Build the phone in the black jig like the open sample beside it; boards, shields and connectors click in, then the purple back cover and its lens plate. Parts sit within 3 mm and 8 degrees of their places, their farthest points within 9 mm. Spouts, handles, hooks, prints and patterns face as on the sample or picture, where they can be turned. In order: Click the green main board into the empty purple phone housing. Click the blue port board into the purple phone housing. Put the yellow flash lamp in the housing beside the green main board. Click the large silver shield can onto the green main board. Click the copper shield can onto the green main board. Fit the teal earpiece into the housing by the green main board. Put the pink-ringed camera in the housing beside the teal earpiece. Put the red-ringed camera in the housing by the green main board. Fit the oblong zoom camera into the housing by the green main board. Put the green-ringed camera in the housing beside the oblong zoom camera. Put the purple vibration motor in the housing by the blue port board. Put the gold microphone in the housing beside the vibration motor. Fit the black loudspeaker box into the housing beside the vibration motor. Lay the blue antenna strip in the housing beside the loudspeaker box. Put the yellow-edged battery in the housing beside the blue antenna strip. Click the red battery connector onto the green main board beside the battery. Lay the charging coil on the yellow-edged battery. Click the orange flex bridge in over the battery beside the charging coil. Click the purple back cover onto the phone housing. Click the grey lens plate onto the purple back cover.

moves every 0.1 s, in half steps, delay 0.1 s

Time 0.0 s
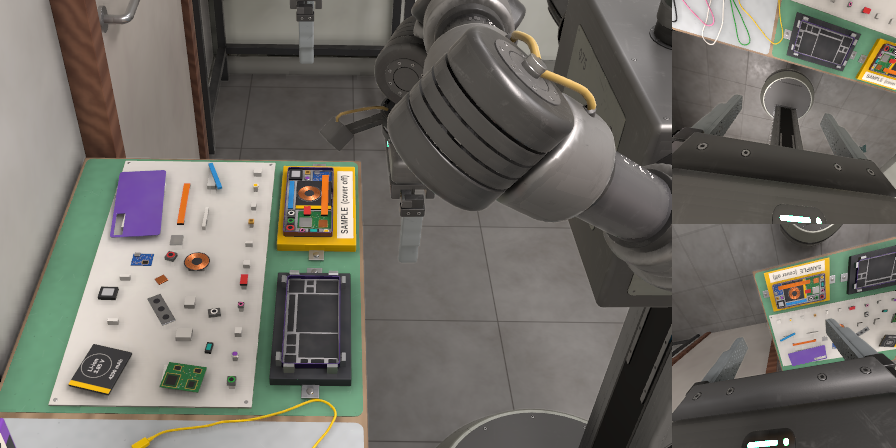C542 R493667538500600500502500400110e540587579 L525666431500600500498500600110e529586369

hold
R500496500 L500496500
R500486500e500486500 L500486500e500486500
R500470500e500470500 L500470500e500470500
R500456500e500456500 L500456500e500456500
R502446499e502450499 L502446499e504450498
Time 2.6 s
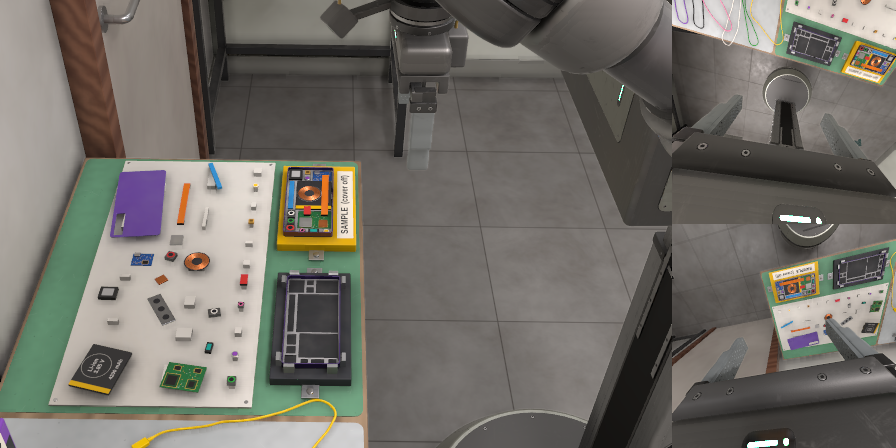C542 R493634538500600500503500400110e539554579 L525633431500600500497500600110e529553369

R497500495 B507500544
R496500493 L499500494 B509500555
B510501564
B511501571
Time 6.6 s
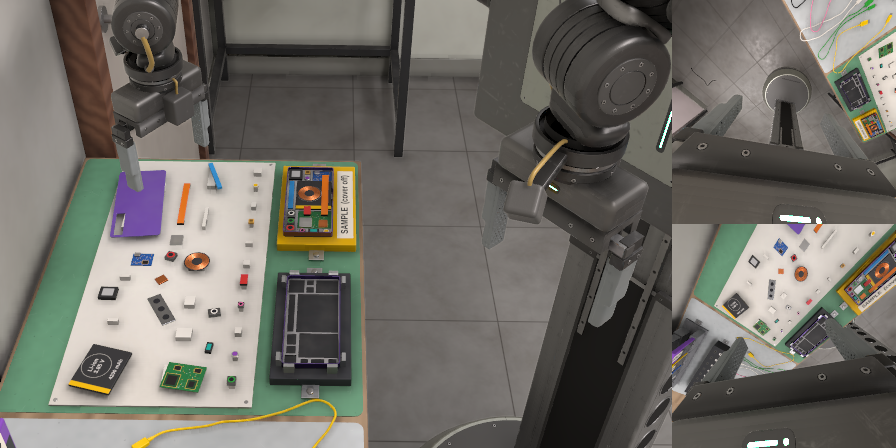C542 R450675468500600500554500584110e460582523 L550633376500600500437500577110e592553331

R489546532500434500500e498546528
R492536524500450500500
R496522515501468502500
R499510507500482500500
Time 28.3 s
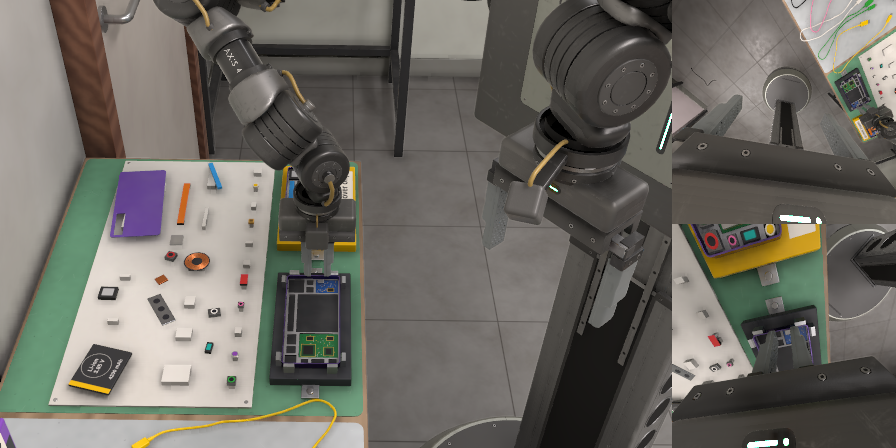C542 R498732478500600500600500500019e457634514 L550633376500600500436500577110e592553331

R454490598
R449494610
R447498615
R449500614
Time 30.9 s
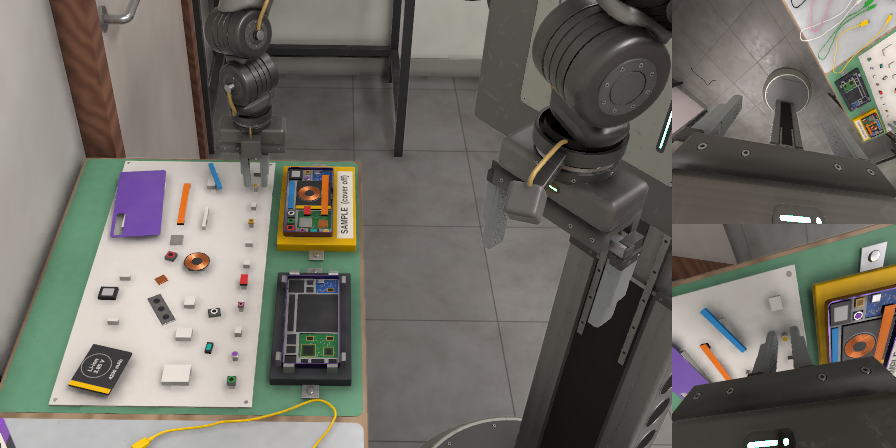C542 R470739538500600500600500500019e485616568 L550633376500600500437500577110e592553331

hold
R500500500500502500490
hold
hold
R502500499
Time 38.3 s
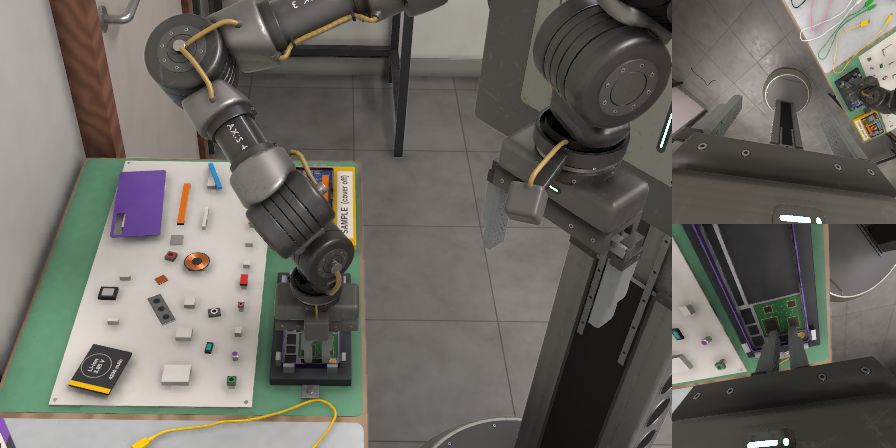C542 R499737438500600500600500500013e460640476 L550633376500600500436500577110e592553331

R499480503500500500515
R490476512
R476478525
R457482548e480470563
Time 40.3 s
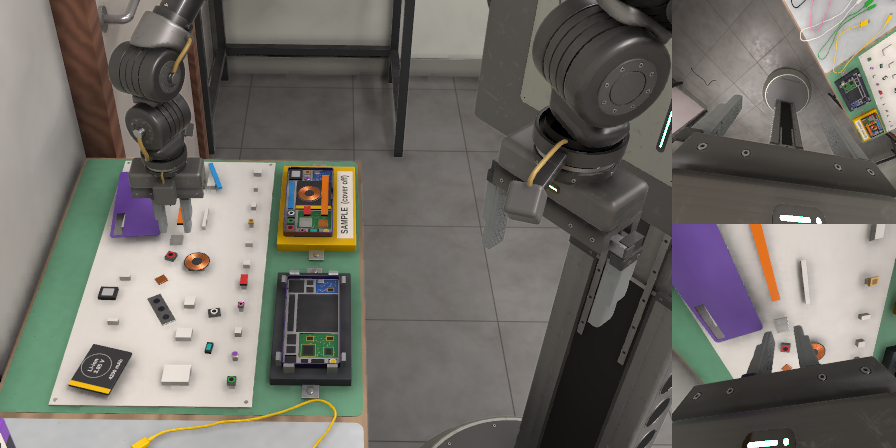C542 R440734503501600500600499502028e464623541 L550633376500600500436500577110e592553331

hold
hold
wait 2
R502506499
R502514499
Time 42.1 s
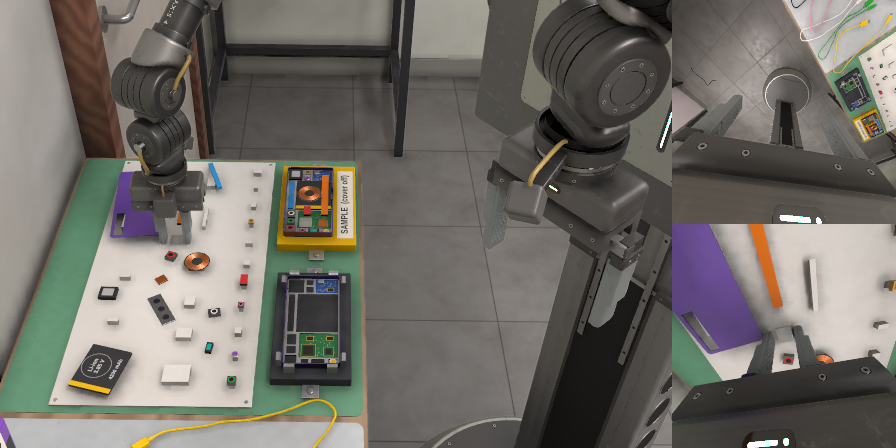C542 R439741503500600500600500502028e463626538 L550633376500600500436500577110e592553331

hold
hold
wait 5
R502492499e497490499
R502486499
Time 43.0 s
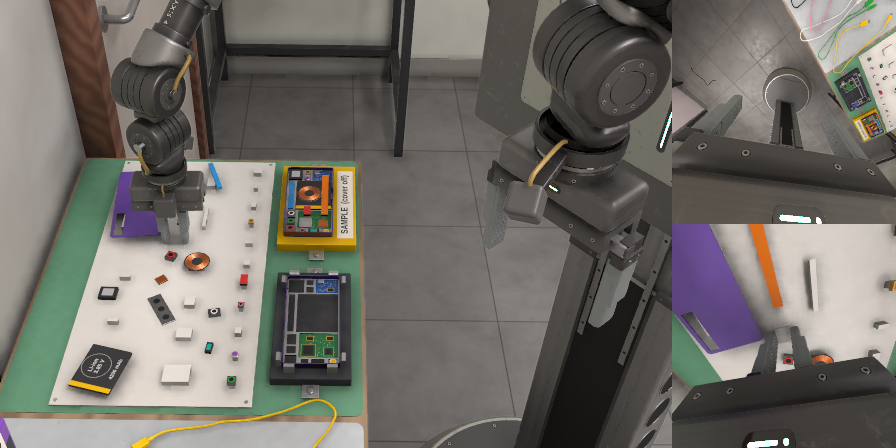C542 R439741503500600500600500502020e463627538 L550633376500600500437500577110e592553331

R500478500
R502472499
R510468488
R522466476
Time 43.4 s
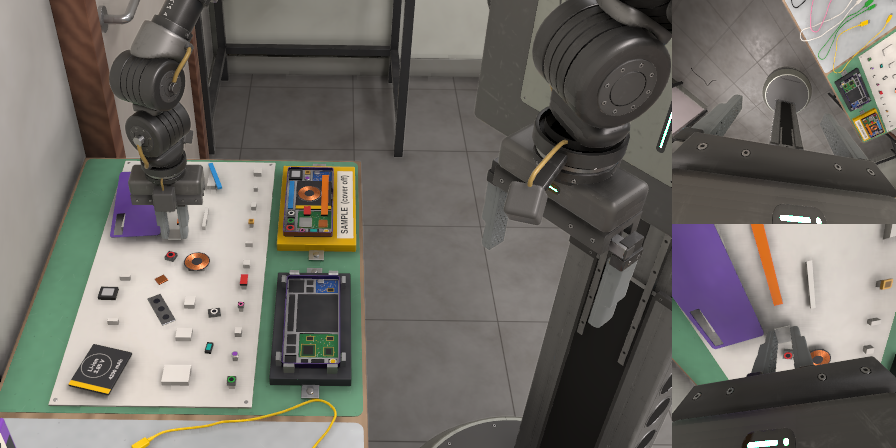C542 R439737503500600500600500502020e463624539 L550633376500600500437500577110e592553331

R542470455
R560474435
R574480419
R581488411e476504447
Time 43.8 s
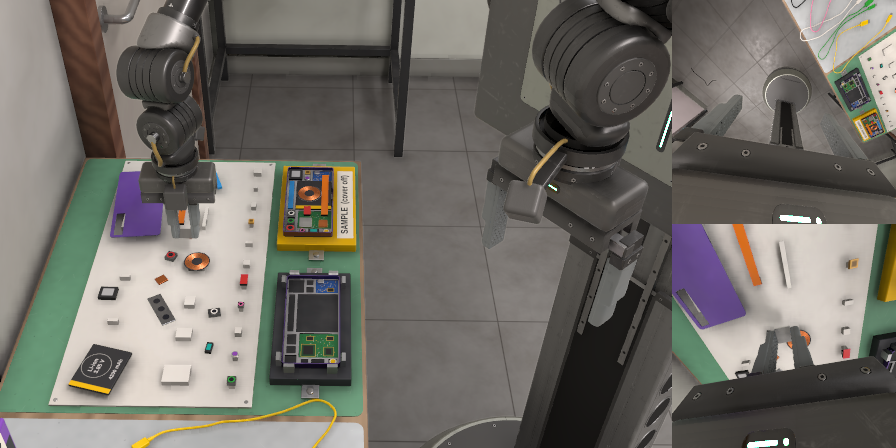C542 R447731495500600500600500502020e463622539 L550633376500600500437500577110e592553331

R586496407
R588498406500502500500
R588500406
R588500406
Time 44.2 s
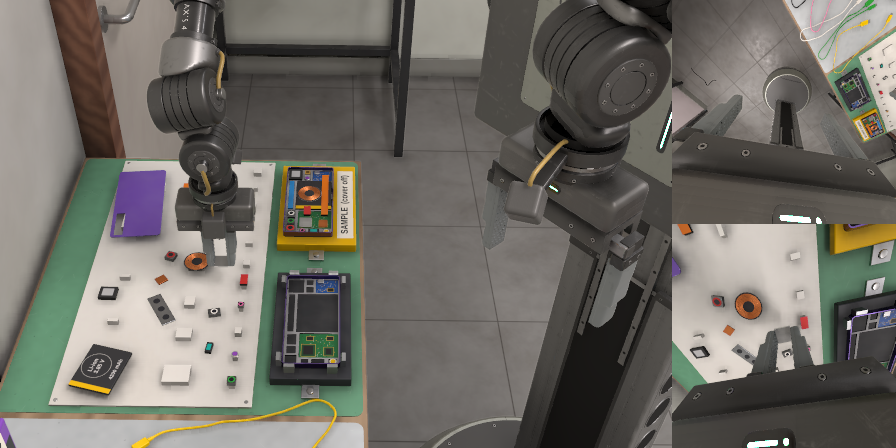C542 R464730477500600500600500501020e458624526 L550633376500600500436500577110e592553331

R588502406e483526384
R586506407e490524374
R580510414
R575514421500502500500
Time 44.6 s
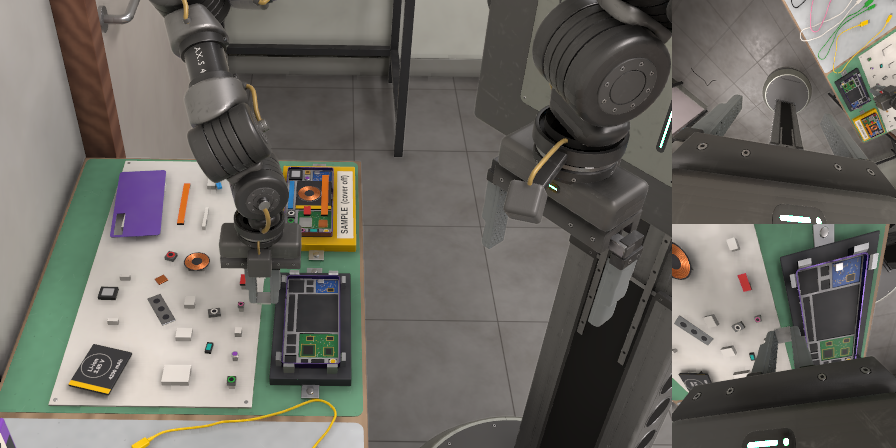C542 R481730458500600500600500501020e455630503 L550633376500600500437500577110e592553331

R561514434
R545512451
R528510471
R517506485
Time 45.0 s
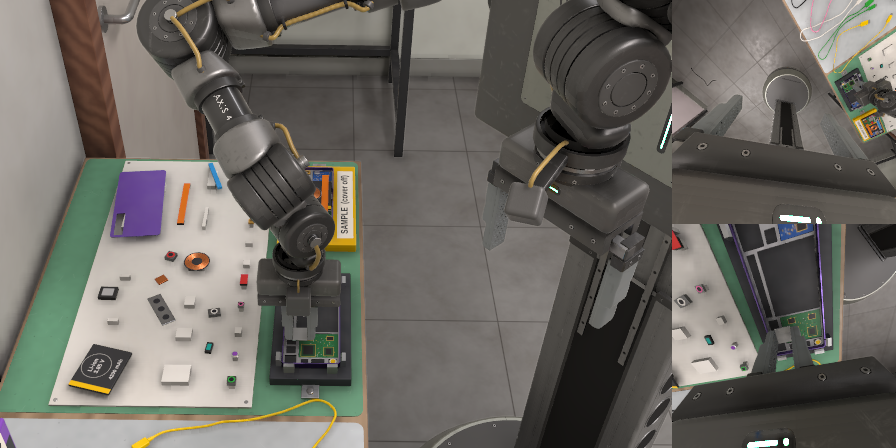C542 R494733444499600500600501500020e457636484 L550633376500600500437500577110e592553331

R505502493
hold
R500500500
hold
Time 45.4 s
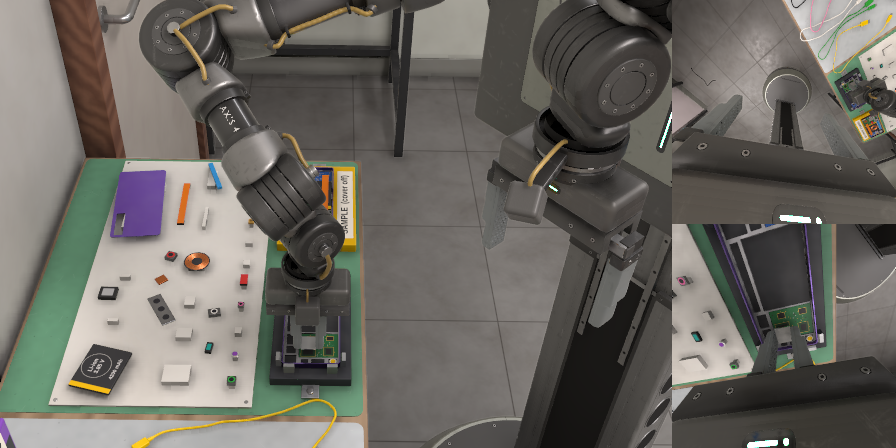C542 R496734442500600500600500500020e458637481 L550633376500600500437500577110e592553331

hold
R498506501
R498512501
R498516501
R500514500
hold
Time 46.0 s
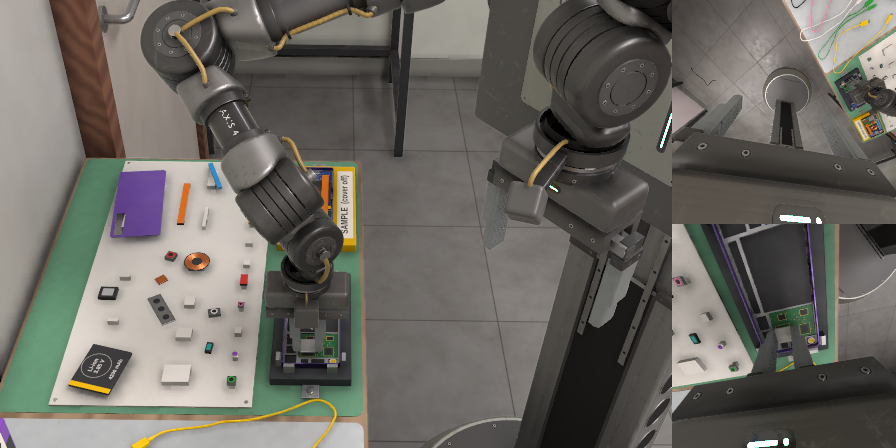C542 R496736442500600500600500500020e458638481 L550633376500600500436500577110e592553331

R500504500500500500505
R500502500
hold
hold
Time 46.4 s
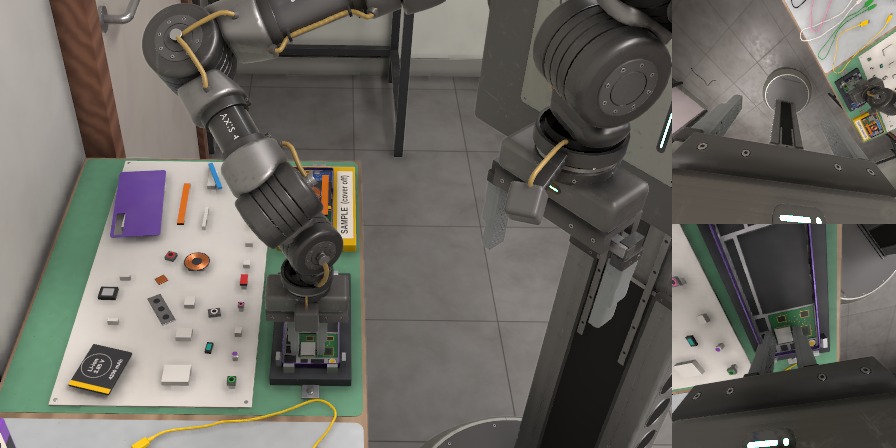C542 R496737442500600500600500500025e459639481 L550633376500600500436500577110e592553331

R500498500
R500494500
R500488500500500500475
hold
hold
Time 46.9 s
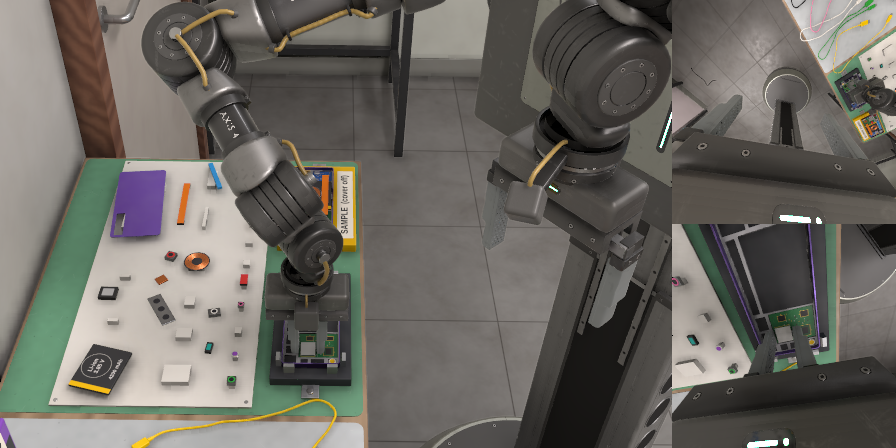C542 R496736442500600500600500500025e458639481 L550633376500600500436500577110e592553331

hold
hold
hold
hold
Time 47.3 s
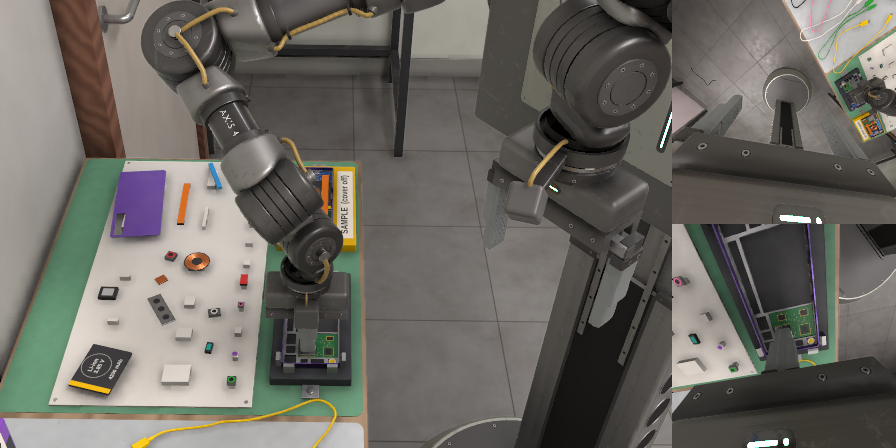C542 R496735442500600500600500500000e458638481 L550633376500600500437500577110e592553331

hold
R502502499
R502506499
R500510500
R498510501
R498514501
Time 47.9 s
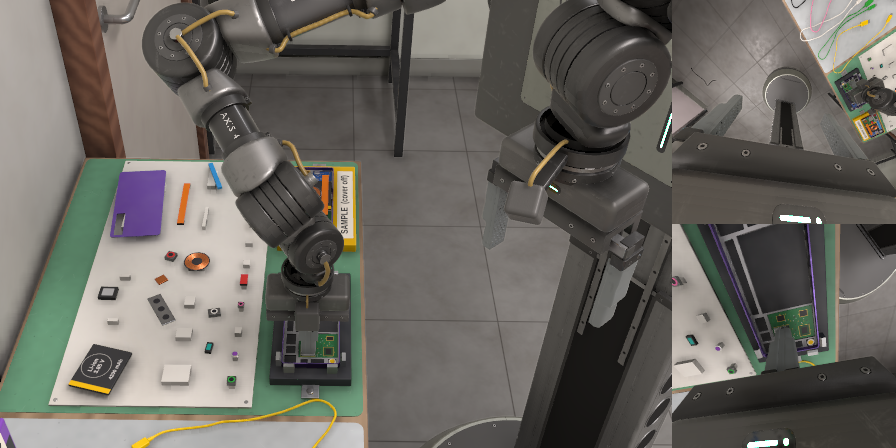C542 R496736442500600500600500500000e458639481 L550633376500600500437500577110e592553331

R498520501
R498524501
R500526500
hold
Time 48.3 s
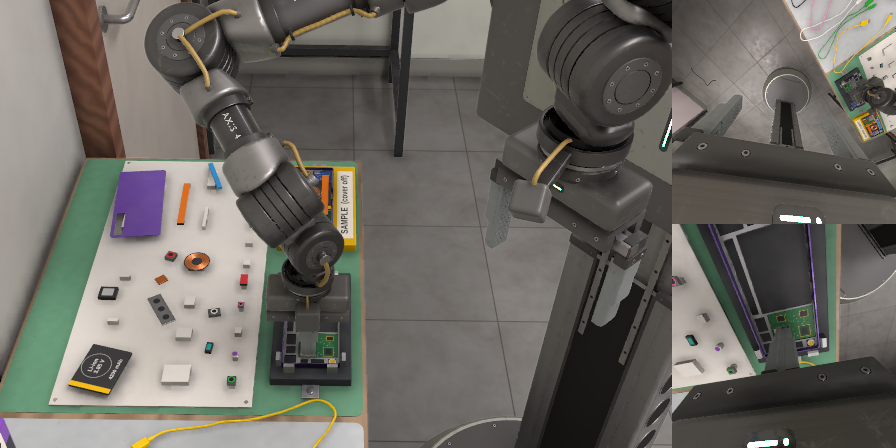C542 R496737442499600500600501500000e459640481 L551633376500600500437500577110e592553331

hold
R498518501
R498508501e499498498
R498496501
R497482504499500498525
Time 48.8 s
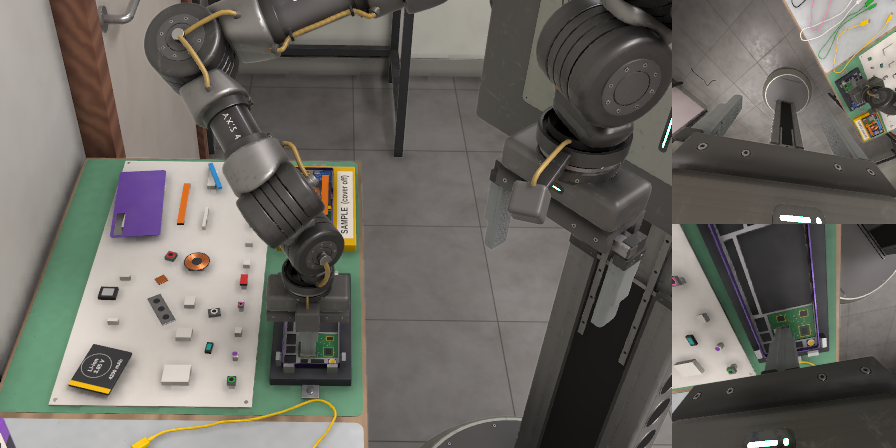C542 R496737442500600500600500500000e459639481 L550633376500600500437500577110e592553331

R488474508499496498500
R476474519500492500500
R450480533501484502500
R425484548500476500500
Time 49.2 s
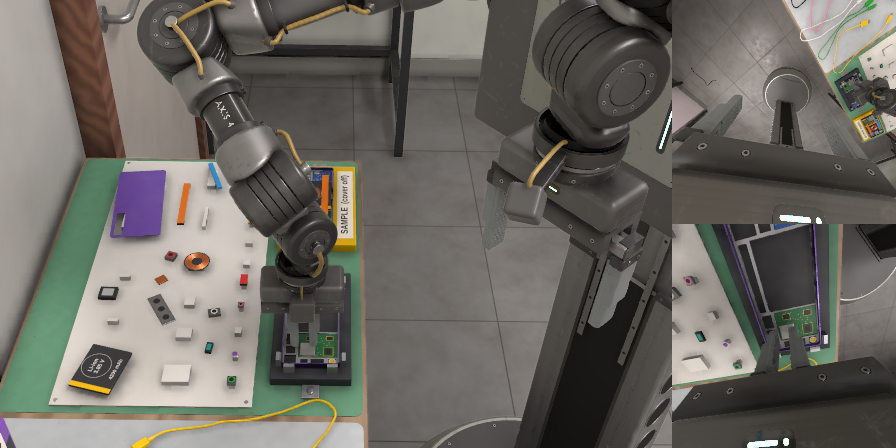C542 R493733443500600500600500503022e457635484 L550633376500600500436500577110e592553331

R405490560500470500500
R396494566500468500500e492462597
R395496571500466500500e498464592
R396498569500466500500e503468583
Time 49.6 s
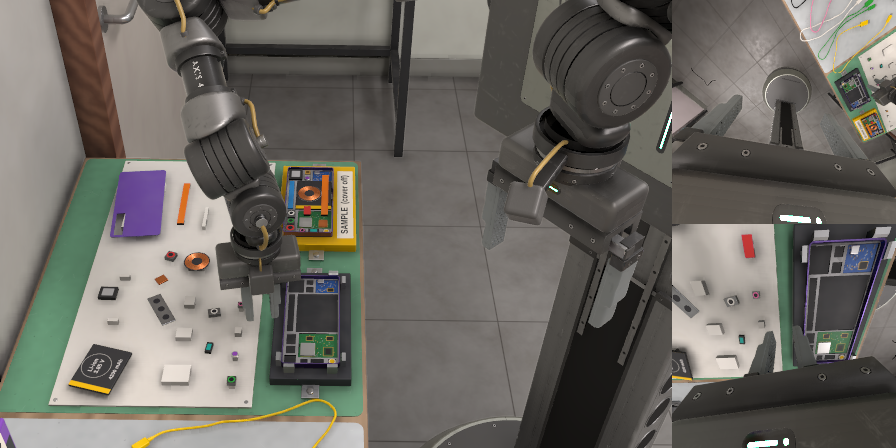C542 R476731454500600500598500521025e454629502 L550633376500600500436500577110e592553331

R396502569500466500500
R395506567500466500500
R400512564500468500500
R408516558501470502500
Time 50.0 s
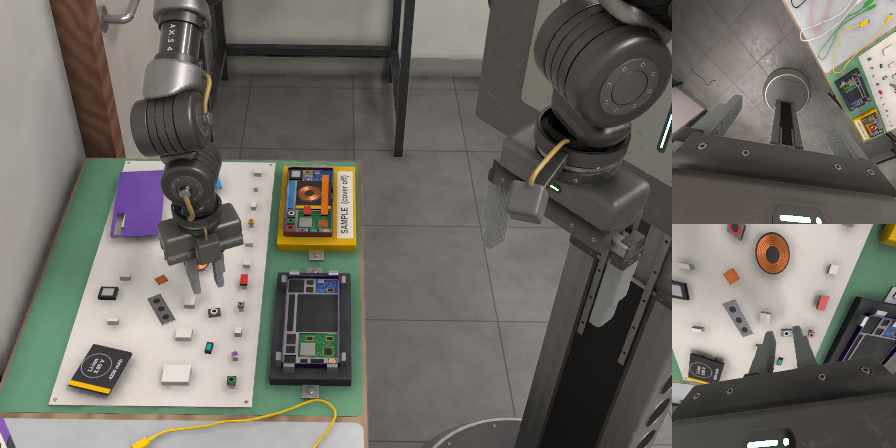C542 R455731468501600500590499544025e455624517 L550633376500600500436500577110e592553331

R425516548499474503500
R444512536499480503500
R465508524500488500500e500496500
R481504511
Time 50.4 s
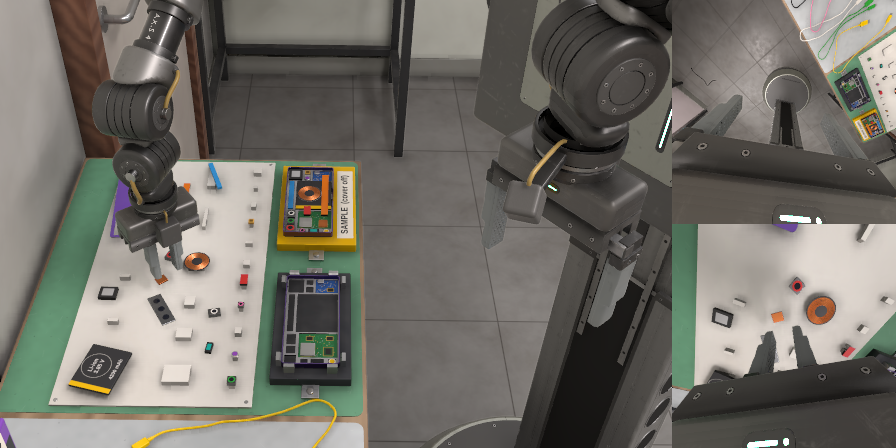C542 R439734479500600500581500559025e457624521 L550633376500600500437500577110e592553331

R493502504500498500500
hold
hold
hold
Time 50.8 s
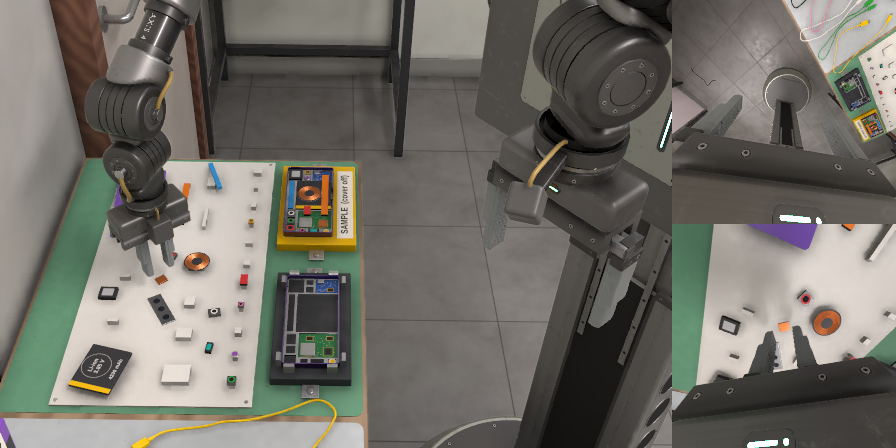C542 R436735480501600500579500561025e456623521 L550633376500600500437500577110e592553331

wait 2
R502506499
R502514499501502502500
R502524499
R500526500
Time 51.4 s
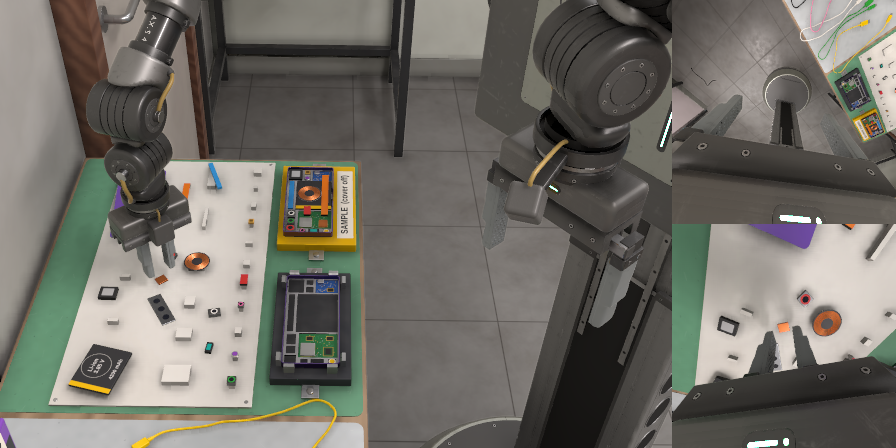C542 R437736480500600500579500561025e456624520 L550633376500600500437500577110e592553331

R500524500
R500518500
R500512500
hold
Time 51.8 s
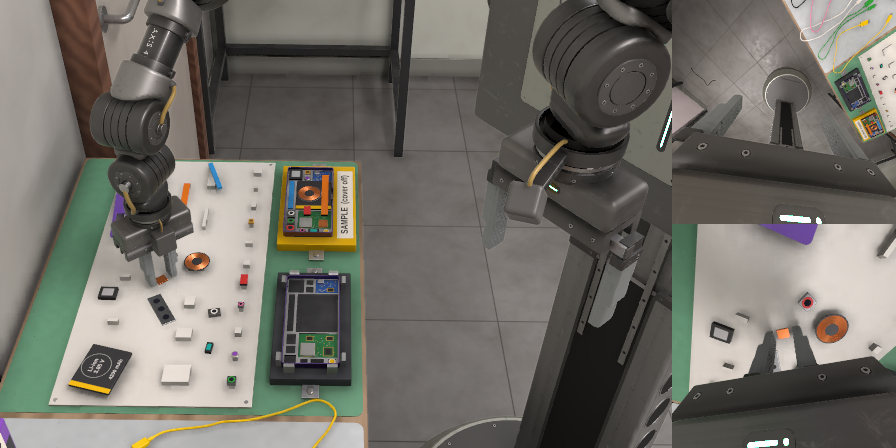C542 R437741480500600500580500560025e457627519 L550633376500600500437500577110e592553331

hold
R502500499
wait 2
R500500500500500500489
hold
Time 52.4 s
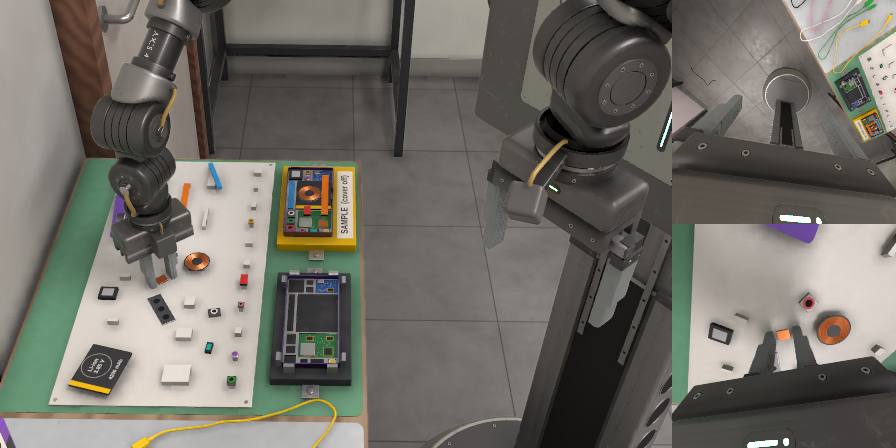C542 R437741480500600500580500560025e457628518 L550633376500600500436500577110e592553331

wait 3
R500500500500500500497
hold
hold
R500492500
R500486500
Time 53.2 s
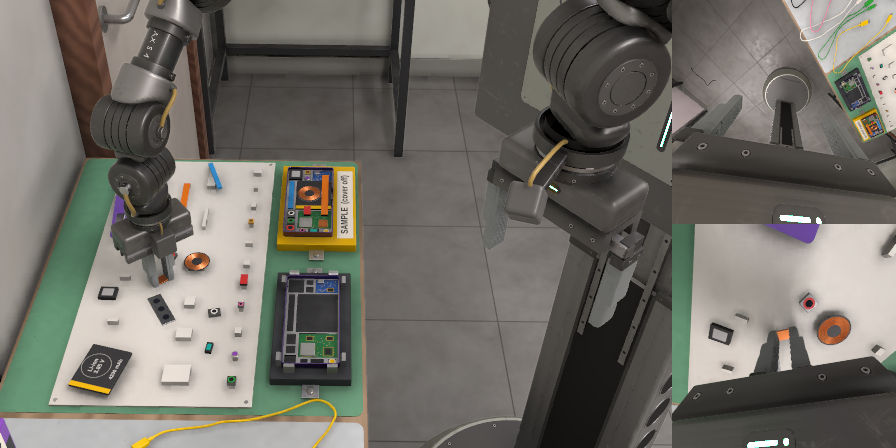C542 R436741480500600500580500560016e457628518 L550633376500600500437500577110e592553331

R500478500
R504472498
R514466491500496500500
R531468482500488500500
